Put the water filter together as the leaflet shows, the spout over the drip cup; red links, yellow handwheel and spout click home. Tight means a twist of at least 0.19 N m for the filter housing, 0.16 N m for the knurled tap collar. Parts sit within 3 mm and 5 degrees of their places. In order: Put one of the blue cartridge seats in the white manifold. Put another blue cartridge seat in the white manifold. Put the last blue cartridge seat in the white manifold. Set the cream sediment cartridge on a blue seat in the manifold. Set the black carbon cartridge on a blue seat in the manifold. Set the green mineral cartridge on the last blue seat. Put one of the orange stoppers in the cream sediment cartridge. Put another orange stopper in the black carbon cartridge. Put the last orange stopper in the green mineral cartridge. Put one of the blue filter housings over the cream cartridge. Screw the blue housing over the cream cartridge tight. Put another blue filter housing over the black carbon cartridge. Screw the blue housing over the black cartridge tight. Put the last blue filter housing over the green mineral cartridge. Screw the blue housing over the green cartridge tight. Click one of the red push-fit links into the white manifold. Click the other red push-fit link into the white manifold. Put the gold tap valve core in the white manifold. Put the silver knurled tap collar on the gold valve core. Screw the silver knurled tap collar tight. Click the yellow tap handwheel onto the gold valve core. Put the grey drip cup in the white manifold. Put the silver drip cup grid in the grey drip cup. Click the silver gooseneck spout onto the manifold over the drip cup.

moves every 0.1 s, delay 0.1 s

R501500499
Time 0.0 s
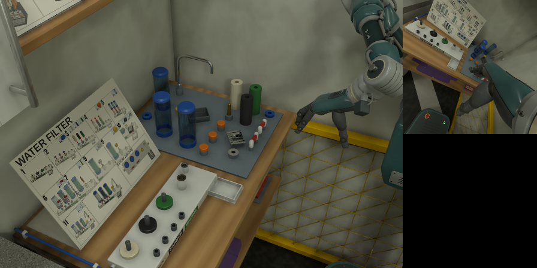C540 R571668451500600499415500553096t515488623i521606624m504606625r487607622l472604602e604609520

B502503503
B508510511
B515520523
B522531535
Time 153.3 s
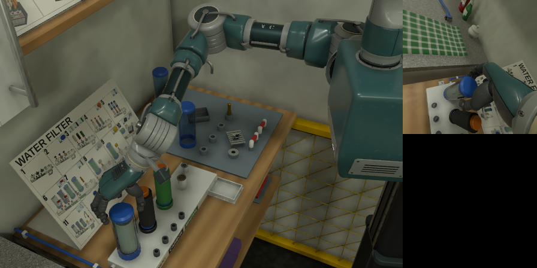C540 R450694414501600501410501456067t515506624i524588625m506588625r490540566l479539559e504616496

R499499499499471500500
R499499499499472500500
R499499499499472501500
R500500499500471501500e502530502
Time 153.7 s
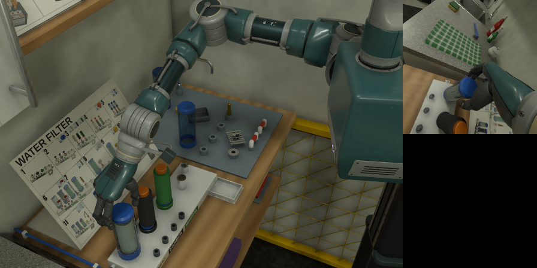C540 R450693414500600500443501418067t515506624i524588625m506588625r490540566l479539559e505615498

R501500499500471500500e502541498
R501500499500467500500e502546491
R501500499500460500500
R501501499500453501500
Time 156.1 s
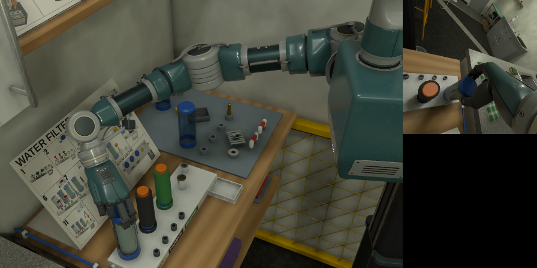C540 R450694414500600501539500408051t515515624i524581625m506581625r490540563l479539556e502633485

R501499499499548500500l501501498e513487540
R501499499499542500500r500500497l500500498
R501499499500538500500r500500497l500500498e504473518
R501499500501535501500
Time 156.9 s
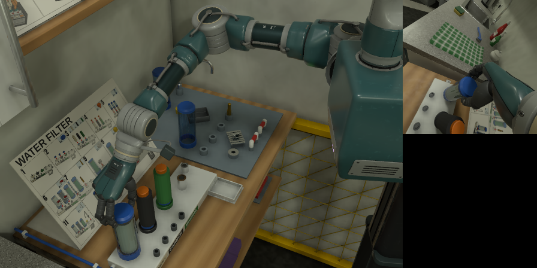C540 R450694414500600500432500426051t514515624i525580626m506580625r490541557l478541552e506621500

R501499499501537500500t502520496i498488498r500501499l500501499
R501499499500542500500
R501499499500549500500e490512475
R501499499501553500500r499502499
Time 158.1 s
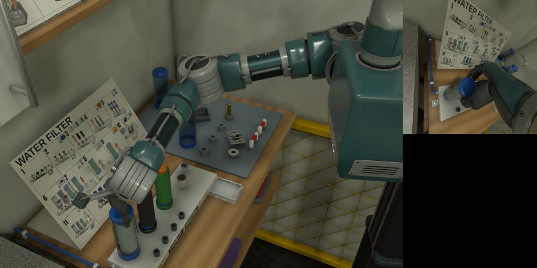C540 R450694414500600500474500596051t514514624i524579625m506579625r490543556l478542551e499636458

R502499500500550500500e499485458
R502499500500533500500
R501499500500514500500
hold
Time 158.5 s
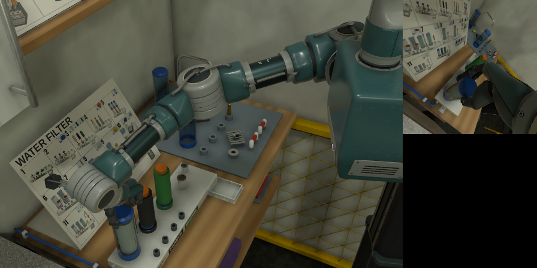C540 R450694414500600500531500595051t515514624i524579625m506579625r490543556l478542551e500632446

hold
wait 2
R502499500
R502499501
hold
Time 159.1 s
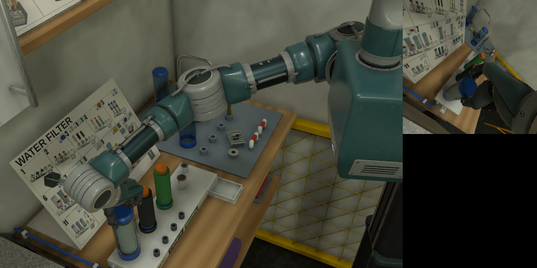C540 R450694414500600500532500595051t515514624i524579625m506579625r490543556l478542551e500632446

hold
R502499501500499501500t501512499i499494500m500495499
R502499500500498501500t500501500i500499500m500499500
R502499500500497500500t500499500i500501500m500501500
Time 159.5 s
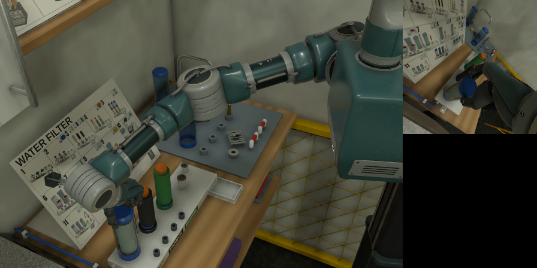C540 R450694414500600500531500595051t515513624i524580625m506579625r490543556l478542551e500632447

R502499500500496500500t499499500i500502500m500502500e499496501
R501500500500493500500t499499500i500502500m500502500
R501500500500488500500t499498500i500503500m500503500
R501499501500472500500t500493500i500506500m500507500r500499502l500499501
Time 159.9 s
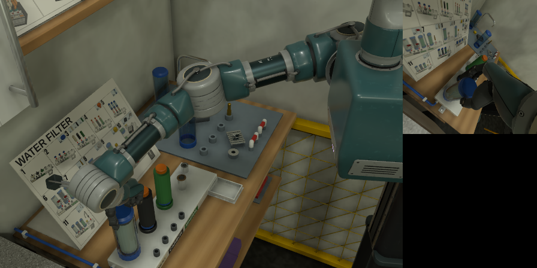C540 R450694414500600500523500597056t515511624i524582625m506582625r490543556l478542551e499631448

R501499500500456500500t500495500r500498506l501498505
R502499501500448500500r500499504l500499504e497494539
R502499500500447500500i499501500r501497504l501498504
R501498500500447500500r501498504l501498503
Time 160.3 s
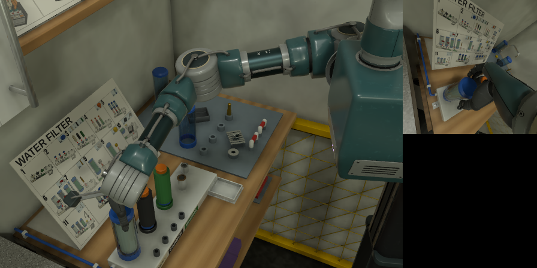C540 R450694414500600500461500592067t515506624i524587625m506588625r490541560l478540555e498629460

R501499500500447500500l501499503e503484543
R501500500500447500500r500500502
R501500499499447500500r499500502l500500501e509487544
R501499499499447500500r499501501l500500501
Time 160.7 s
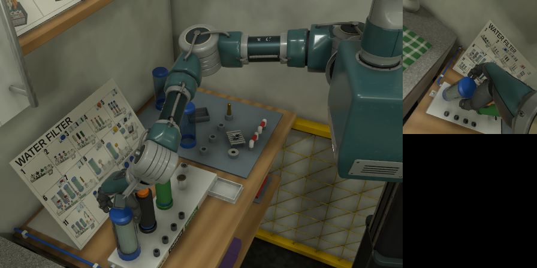C540 R450694414500600501404500529068t515505624i523588625m506588625r490539565l479539558e500622483

R501499499499448500500r500501501l500500501e513487540
R501500500499449500500r500501501
R500499499499451500500
R499499499499458500500e506486514
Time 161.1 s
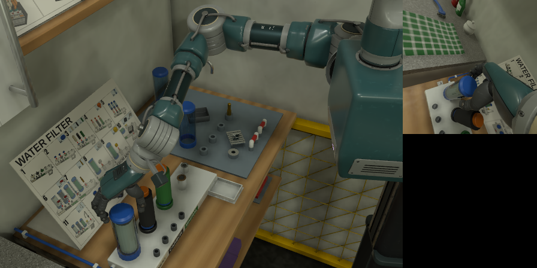C540 R451694414500600501410501456068t515505624i523588625m506588625r490540566l479539559e504617496

R499499499499467500500
R499499498499472500500
R499499499499473500500
R499499500499473501500
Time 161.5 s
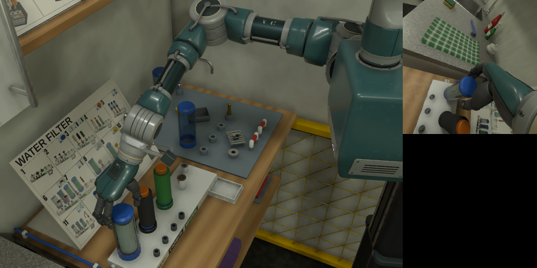C540 R450694414500600501438501421068t515505624i523588625m506588625r490540566l479539559e505613498

R500500499500472501500e502529502
R501500499500471500500e503540500
R501500498500469500500e503545494
R501500499500463501500e499541483
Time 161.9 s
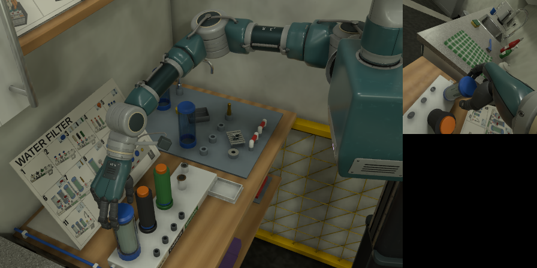C540 R450694414500600500475500403068t515505624i523588625m506588625r490540566l479539559e506627498

R501500499500456501500
R501500498500451500500
R501500498500448500500
R502500498501446501500
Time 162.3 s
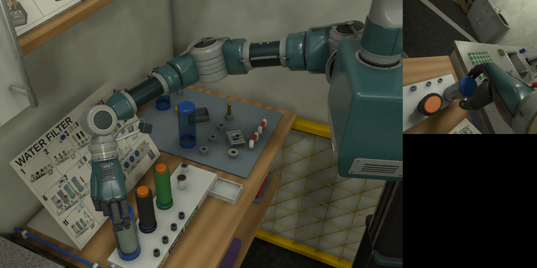C540 R450694415500600500533499406068t515505624i523588625m506588625r490540566l479539559e503634487

R502500498501448501500e486488428
R502499498501466500500
R501497499501486501500
hold
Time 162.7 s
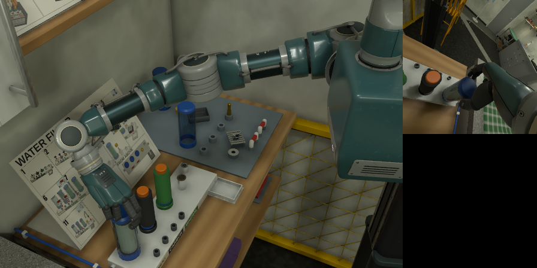C540 R450694413501600499580499441068t515505624i523588625m506588625r490540566l479539559e498632463

hold
hold
R501500499501500500500
R501500499501501500500t500505500i500495500m500495500
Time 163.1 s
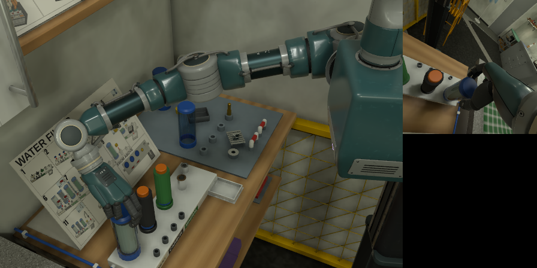C540 R450694414500600499581500441068t515505624i523588625m506588625r490540566l479539559e498631463

R501500499
R501500499500502500500i500495500m500495500
R502500499500503500500t500504500i500495500m500495500
R502499499500503500500t500504500i500495500m500495500
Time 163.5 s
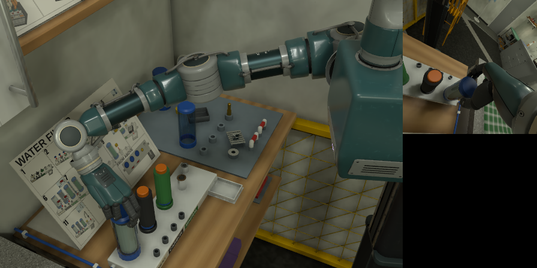C540 R450694414500600500579500439058t515510624i523583625m506583625r490540566l479539559e498632462

R501499499500503500500t500504500i500501500m500498500
R501499500500505500500t500499500m500501500
R501499500500509500500t500507500i500495500m500496499r500500499
R501500500500519500500t501516498i499490499m500491498r500500497l500501498e504502526
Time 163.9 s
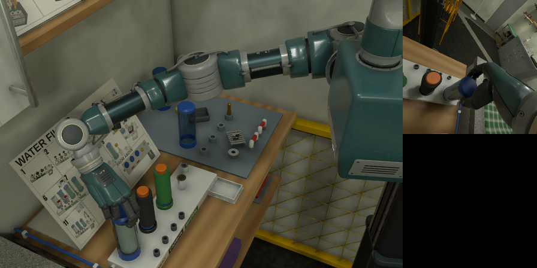C540 R450694414500600500575500434055t515512625i524583625m506582626r490540566l479539559e498632464

R501500500500534500500t502523496i499487498m500487497l501500497
R501500500500546500500r500500497l501501497e512502556
R501499501500551500500t502523495i498486498m500487497r500500497l501501498
R502499500500551500500r500500497l501501498
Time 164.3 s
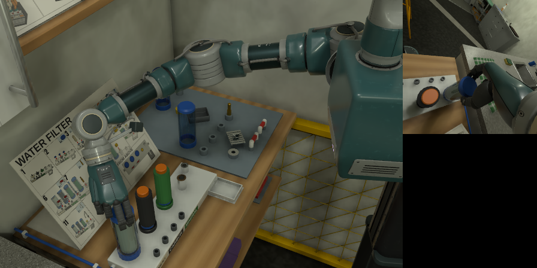C540 R450694414500600501524501403050t515515624i524581625m506580625r490540562l479540556e503632487

R501499500499547500500t502522496r500500497l500500498e512486537
R501499500499543501500
R501499500500539501500r500501497l500500498e503469516
R501499499500535500500e500474507
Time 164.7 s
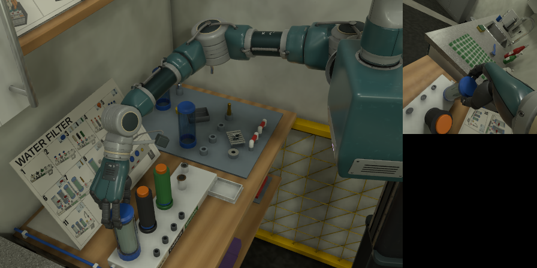C540 R450694414500600500468500405050t515515624i524581625m506580625r490540559l479540554e506627497

R502499499500532500500e500488503
R502499499500533500500t502523496m500488498r500501498l500501499
R502499499500534500500
R502499499501535500500
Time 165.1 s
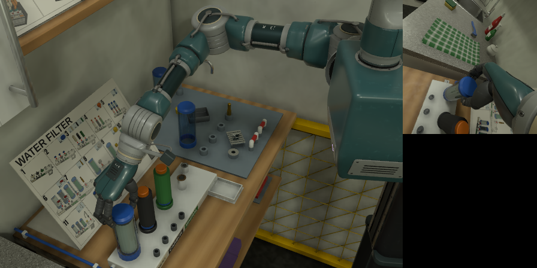C540 R450694414500600500428500431050t515515624i524580625m506579625r490542557l479541552e506620500

R501499499501540500500m500488497r499502499l500501499
R501499499500546500500
R501499499500551500500e489513471
R501499499501552500500
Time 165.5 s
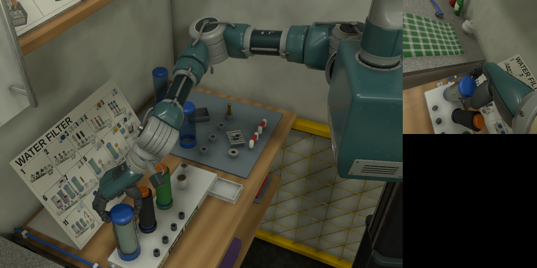C540 R450694414500600499401500484050t515515624i524580625m506579625r490543556l478542551e505625496

R501499498501552500500
R501499499501552500500e489512454
R501499499501552499500
R501499499500552499500
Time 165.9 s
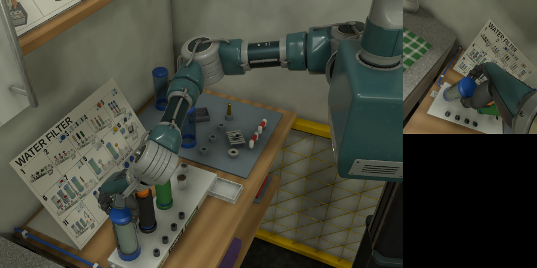C540 R450694414500600500423500564050t515514624i524580625m506579625r490543556l478542551e500632475

R501499499500552500500e498513454
R501500499501552500500
R502500499501552500500e500502453
R503500500500552499500t509524496i498489499e500491457
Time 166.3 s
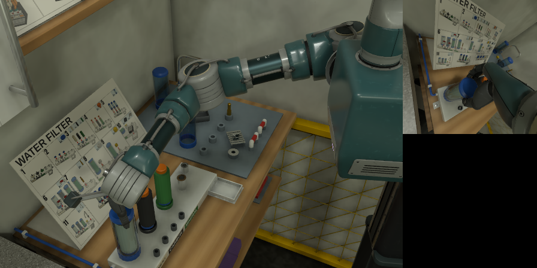C540 R450694414500600500478500598050t510514624i524579625m507579625r490543556l478542551e499636461

R502499500500537500500e500488470
R501499499500518500500t516523496
Rt519523496i498487498
R498499500
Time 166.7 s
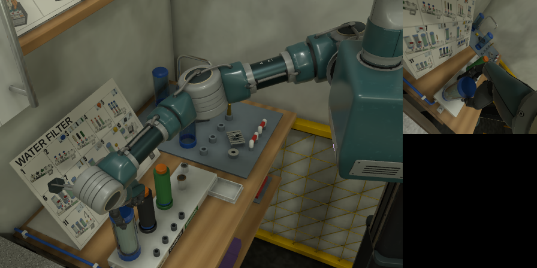C540 R451695414501600501520499598047t505517623i525579626m507578625r490543556l478542551e500633449

Rt516520497i497488498m499490498
R498499500499500501500t509509499i498495499m499496499
R498499500499499501500t499500500i500501500m500501500
R498499500500498501500t500499500i500501500
R498499500500498501500t501498500i500502500m501502500
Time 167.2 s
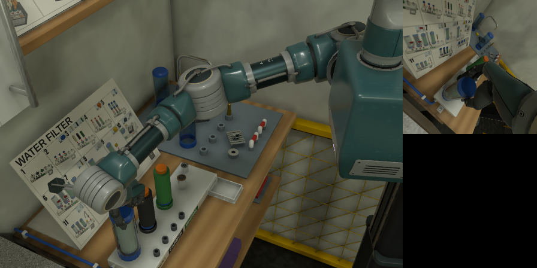C540 R451695414500600500519500598050t503515623i525580625m506579625r490543556l478542551e499633449

R499499500500495500500t502498500i500502500m501502500
R500499500499490500500t502497500i500504500m500504500
R501499500499477500500t507491501i500508500m500509500r500498504l500498504
R501499500500462501500t509492501i499505500m500507500l500499503e496491529
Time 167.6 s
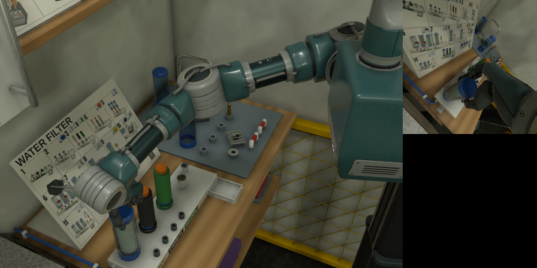C540 R450694414500600500508500600057t505512623i525584625m507583625r490543556l478542551e499632453

R502500500500453501500t507495501m500503500r500498507l501498505
R502499500500451500500t504499500r500500504l501500503
R502499500500465499500t502501500r500500504l500500503e499487526
R502499500500484500500t502501500l500500502
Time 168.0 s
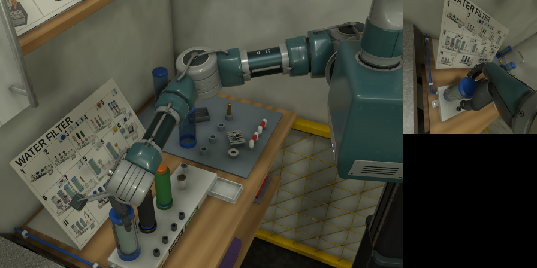C540 R450694414500600500446500584068t513505624i524588625m507588625r490541563l478540556e498627467

Rr500500502
Rl501500501
Rr500499501l501500501
Rr500499501
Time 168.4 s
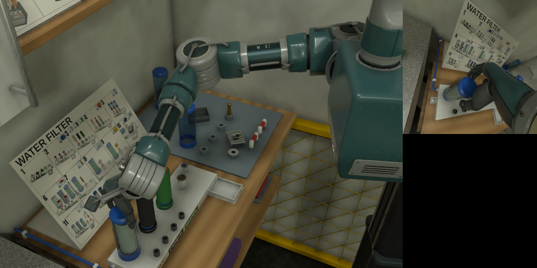C540 R450694414500600500440500580067t515506624i524588625m507588625r490541565l478540558e498626468

Rt500505500i500496500m500496500r500499501l500499501
R501500499500502500500t500506500i500495500m500495500
Ri500495500m500495500
R501500498500503500500t500505500i500495500m500495500
R501499499500503500500t500504500i500495500m500495500
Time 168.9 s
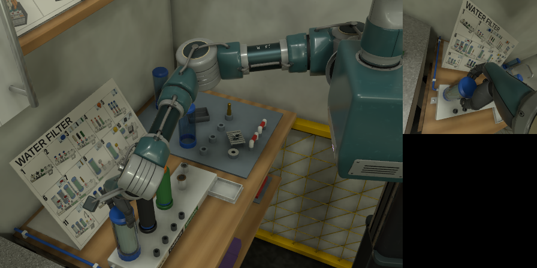C540 R450694414500600500442500581057t515511624i524583625m507583625r490540566l478539559e498627467

R501499499500503500500t500504500i500499500m500495500
R501499499500504500500t501505500i499497500m500498500
R501500499500508500500t502514499i499493500m499494499r500501498l501501498
R501500499500513500500t503523497i499489499m499490498r500500497
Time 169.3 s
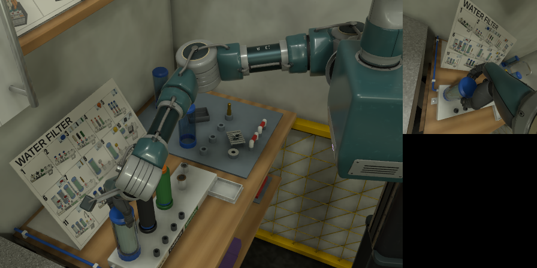C540 R450694414500600500445500584054t514512624i524581625m507581626r490540566l478539559e498627466

R501500499501521500500t504523496m499489497r500500497l501501497e502513482
R501500500501528500500t506524496i498487498m499487497r500500497
R502500500500532500500t509524496m499486497r500500497l500500498
R502500500500529500500t512524496r500500497l500500498
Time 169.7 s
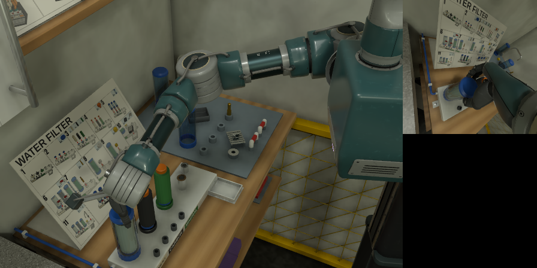C540 R450694414500600500470500595050t508515624i526579626m506580625r490540562l479540556e498631460

R502500499500518500500t515524496r500500497l500500498
R500499499t517524496r500501497l500501498
hold
Rt519524496i496487498m500490497r500501498l500501498
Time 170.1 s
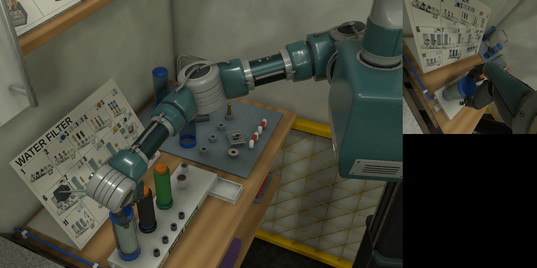C540 R451694414501600500496500600048t506516624i526579625m506578625r490541558l478541553e499634454

R499499499500503501500
R499499499500507501500t521524495r500501498l500501498
R499500499500513501500
R498500499500519500500e502498483
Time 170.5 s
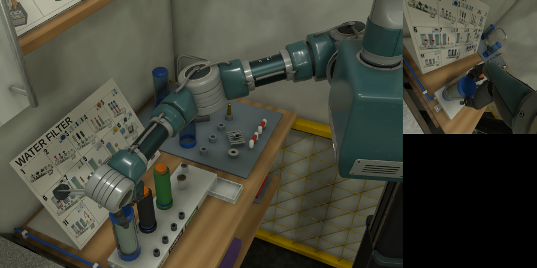C540 R451694414500600500504500600047t506517623i525580625m507578625r490542556l478542551e499634453

R497499499500521501500
R496499499500514501500i497485498m499490498r500501500e500495487
R495499500500507501500
hold
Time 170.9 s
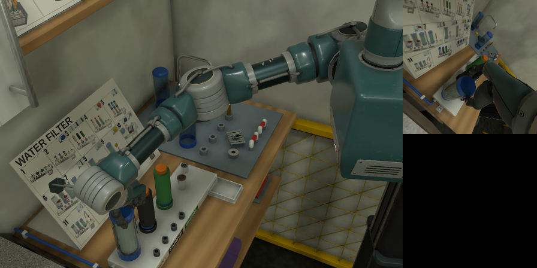C540 R452695414501600500521499598044t505519623i525580625m506576624r490542556l478542551e500633448

hold
R495499500500501501500t515513499i497489499m500495499
R495499500500500501500t504503500i499498500m500499500
Rt500499500i500501500m500501500
R496497500t501499500i500501500m500501500
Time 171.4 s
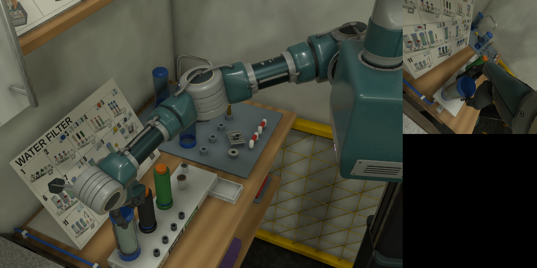C540 R451695414501600501520499598046t503518623i524581626m505577625r490543556l478542551e500633448

R497487500t502498500i501502500m501501500e498487502
R500476503t502498500i500502500m501501500e495475509
R505470514500497501500t505493501i500506500m501505500r500499502l500499501e493471525
R510473527500493501500t507487501i500511500m500511500r500499504l501497503e494471541
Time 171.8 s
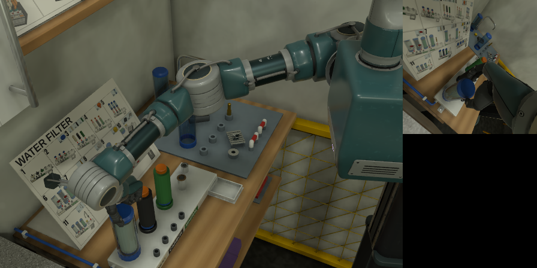C540 R450690414500600500522500598052t504515623i525583626m506580625r490543556l478542551e498628449

R515483541499488500500t508485501i500513500m500514500l500499503e497468554
R518493551500485499500t506490501i499508500m500509500r500499506l501498504e502467560
R519499555500484499500i499501500l501499505e509473560
R519500554500483499500t502499500r500499505e513475557
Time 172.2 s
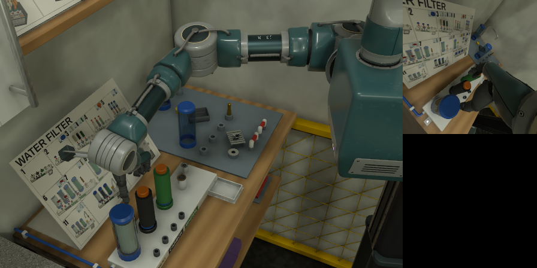C540 R456683433499600500503500600081t513499624i524597626m506594625r490541562l479539555e498612477

R518499553500483499500r500500502l500500503e518475555
R518499552500483499500t501500500r500500502e522479553
R519500552500483500500e527484553
R518499552501483500500e532490554
